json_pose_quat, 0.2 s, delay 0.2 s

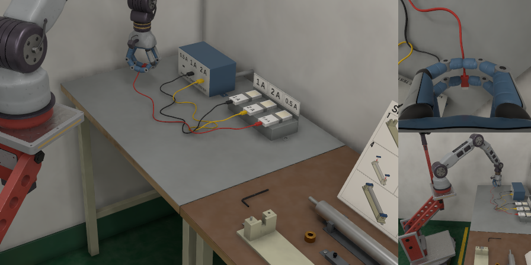R 825 43 71, -6 -1 -100, -15 99 0, 0, tips 19 -7 131, 18 4 130, -18 13 130, -18 -14 130. Base. Camera -879 -1163 1096, 74 42 -52, 51 -86 2
{"arm": {"position": [0.825, 0.043, 0.071], "rotation": [0.031, 0.073, -0.997, 0.004], "gripper": 0.000, "thumb": [0.019, -0.007, 0.131], "index": [0.018, 0.004, 0.130], "middle": [-0.018, 0.013, 0.130], "ring": [-0.018, -0.014, 0.130]}, "base": [0.000, 0.000, 0.000]}

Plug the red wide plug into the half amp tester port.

{"arm": {"position": [0.889, 0.006, 0.064], "rotation": [0.036, -0.164, -0.986, -0.005], "thumb": [0.019, 0.011, 0.115], "index": [0.018, -0.022, 0.107], "middle": [-0.018, -0.013, 0.110], "ring": [-0.018, 0.014, 0.110]}}
